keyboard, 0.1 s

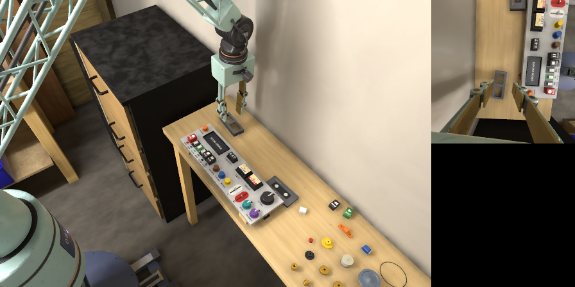R 41 847 841, 0 100 -2, -86 -1 -51, 57. Base. Camera 947, -2 78 63, 100 2 0

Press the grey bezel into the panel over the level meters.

> f4 w5
